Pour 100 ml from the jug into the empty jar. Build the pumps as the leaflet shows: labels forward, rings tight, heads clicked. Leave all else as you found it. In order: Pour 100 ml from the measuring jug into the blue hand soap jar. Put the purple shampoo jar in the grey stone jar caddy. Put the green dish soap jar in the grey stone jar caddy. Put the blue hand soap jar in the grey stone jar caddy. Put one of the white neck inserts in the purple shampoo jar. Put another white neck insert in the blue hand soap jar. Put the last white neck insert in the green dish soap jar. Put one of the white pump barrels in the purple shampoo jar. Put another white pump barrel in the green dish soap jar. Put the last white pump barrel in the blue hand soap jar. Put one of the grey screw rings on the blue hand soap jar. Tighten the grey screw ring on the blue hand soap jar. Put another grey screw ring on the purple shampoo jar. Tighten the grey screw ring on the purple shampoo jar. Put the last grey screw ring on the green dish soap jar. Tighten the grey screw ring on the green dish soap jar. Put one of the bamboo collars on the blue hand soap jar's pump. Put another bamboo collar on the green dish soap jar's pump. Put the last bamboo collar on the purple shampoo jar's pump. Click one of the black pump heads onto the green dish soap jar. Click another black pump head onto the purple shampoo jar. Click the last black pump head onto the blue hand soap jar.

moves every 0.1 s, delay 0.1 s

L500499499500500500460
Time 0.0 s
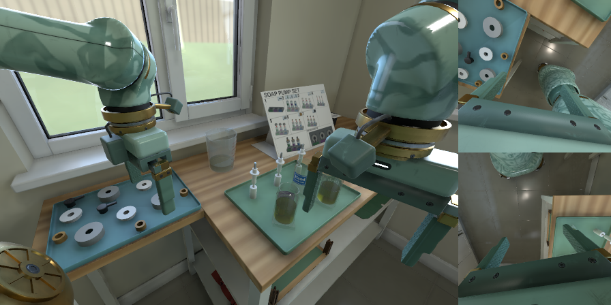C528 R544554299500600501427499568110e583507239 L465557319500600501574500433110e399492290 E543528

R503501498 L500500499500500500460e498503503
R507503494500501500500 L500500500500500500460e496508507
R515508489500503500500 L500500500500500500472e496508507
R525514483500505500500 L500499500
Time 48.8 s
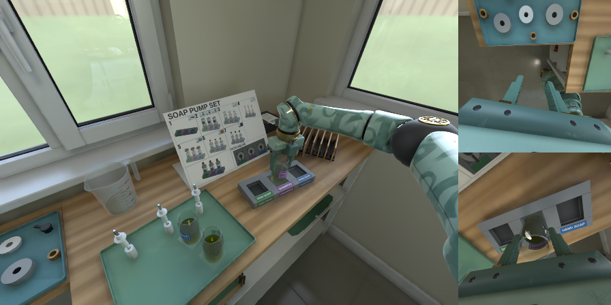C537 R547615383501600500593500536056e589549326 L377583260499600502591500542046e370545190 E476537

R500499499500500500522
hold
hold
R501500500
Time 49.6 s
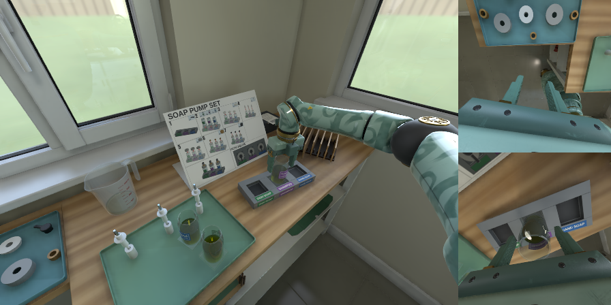C537 R548615383501600500593500536078e589549326 L377583260499600502591500542046e370545190 E476537

R499486499
R497473496501497500500
R495461493501493500500
R489457485500490500500
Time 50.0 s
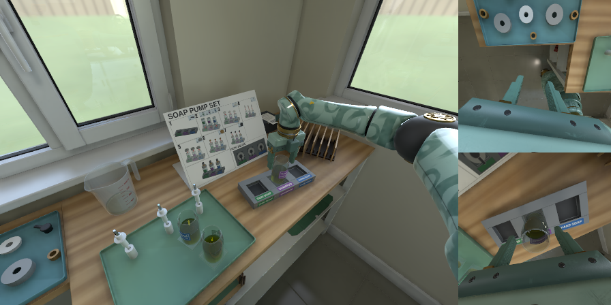C537 R547609382501600500593499537078e590546326 L377583260499600502591500542046e370545189 E476537

R481461477499487500500
R472472467499485500500
R465484459500484500500
R462496454500484500500
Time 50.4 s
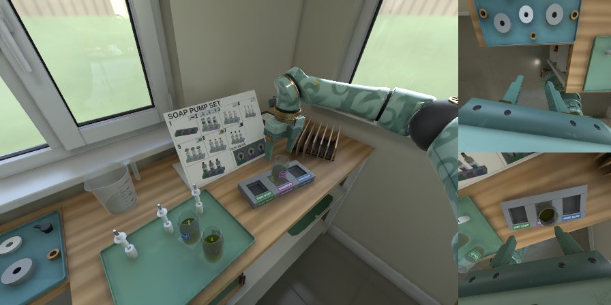C537 R539594373500600501585499553078e592539325 L377583260499600502591500542046e370545190 E476537

R461505453499484500500
R459509452499483500500
R458510452499483500500
R459510452499483501500
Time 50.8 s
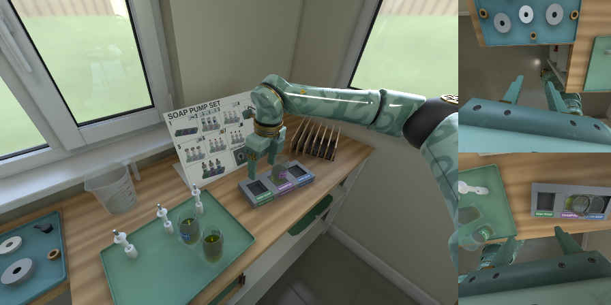C537 R522594353501600501569499572078e588539327 L377583260499600502591500542046e370545190 E476537

R459510451499483501500
R460510452500483500500
R460509453500483500500
R463508457499485501500
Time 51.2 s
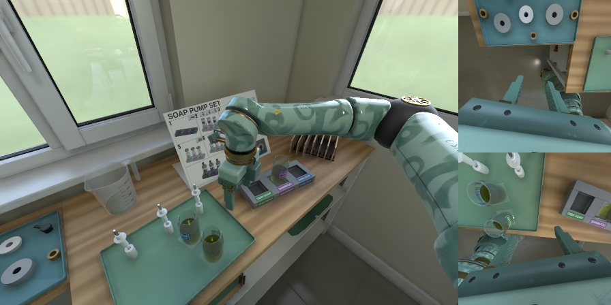C537 R505598333501600502549498587078e576542331 L377583260499600502591500542046e370545190 E476537

R469507463499488501500
R478506473499491501500
R487504484499494500500
R494501492
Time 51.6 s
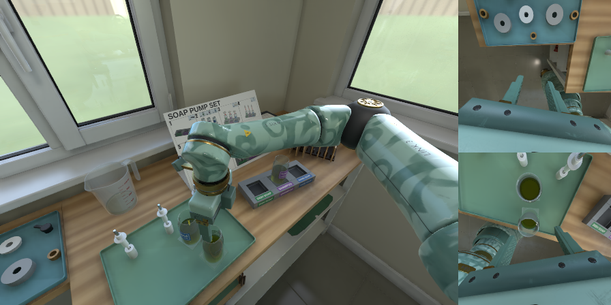C537 R492601319500600501533499594078e562544333 L377583260499600502591500542046e370545190 E476537

hold
R500499500500500501500
R501500500
hold
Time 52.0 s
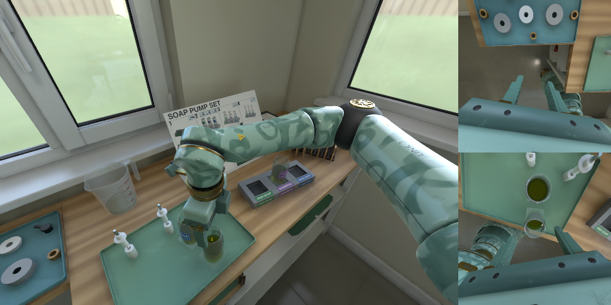C537 R490602316500600501529499596078e559544333 L377583260499600502591500542046e370545190 E476537

hold
hold
R500504500
R500511500
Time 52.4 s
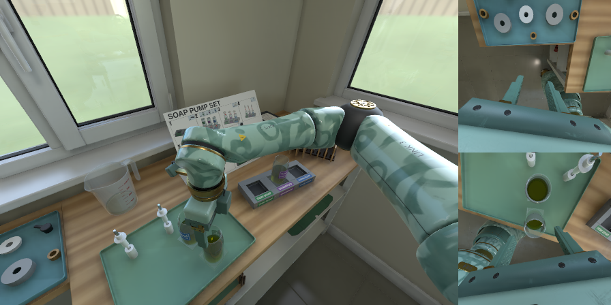C537 R490602316500600501529500596078e560544333 L377583260499600502591500542046e370545190 E476537

R500520500
R501527500
R501529499
R501528499
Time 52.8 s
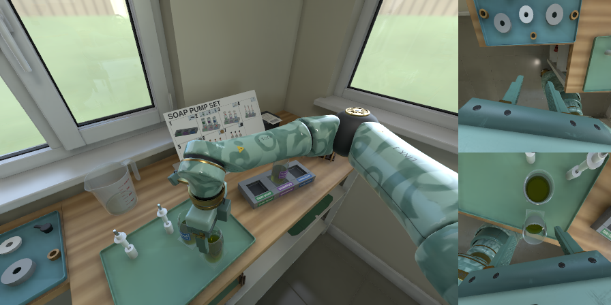C537 R490610316500600501529500596078e560549333 L377583260499600502591500542046e370545190 E476537

R500521500
R500513500
R500506500
hold
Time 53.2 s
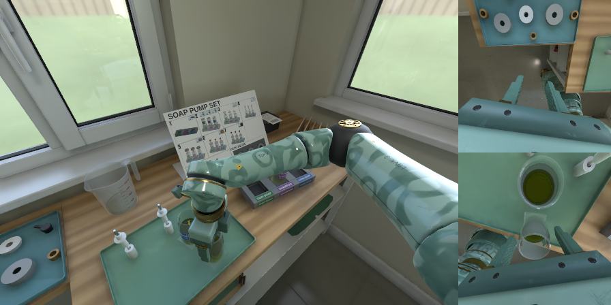C537 R490619316500600501529500596078e559554332 L377583260499600502591500542046e370545190 E476537

hold
hold
R500499499500500500460
R500500499500500500460
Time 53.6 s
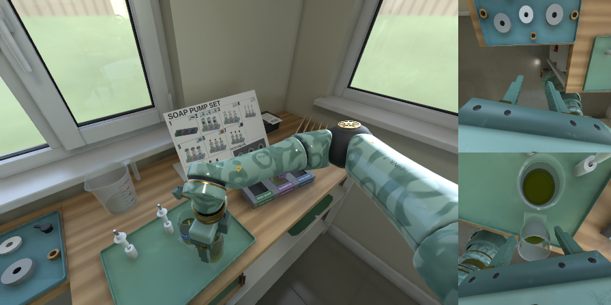C537 R490620316500600501529499596078e559555332 L377583260499600502591500542046e370545190 E476537

R501500500500500500460
R501500500500500500490
R501500500500500500490
R500500500500500500490
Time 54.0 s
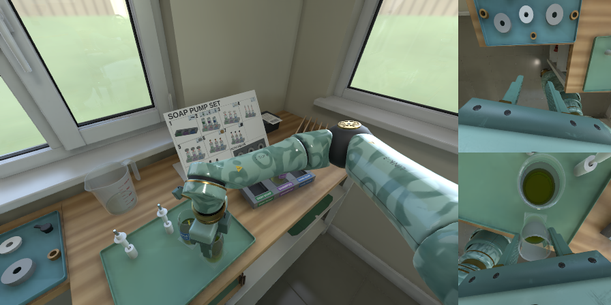C537 R490620316500600501529500596056e559555332 L377583260499600502591500542046e370545190 E476537

hold
hold
hold
hold
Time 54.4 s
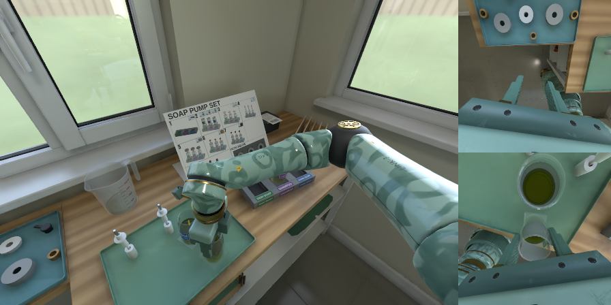C537 R490620316500600501529499596056e559555332 L377583260499600502591500542046e370545190 E476537

R501494500
R502488500500501500500
R506480502500508500500
R512476504500516500500
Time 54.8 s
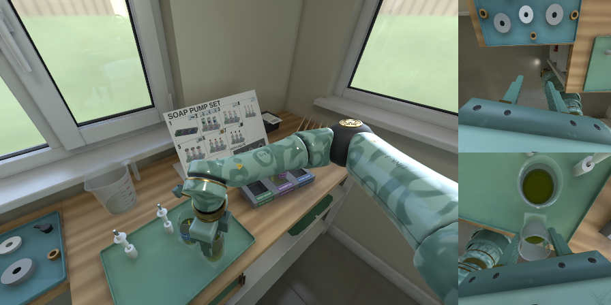C537 R491618316500600500530500595056e560553332 L377583260499600502591500542046e370545189 E476537

R522478507500524500500
R531483511500529500500
R535489516500531500500
R534494519500530500500
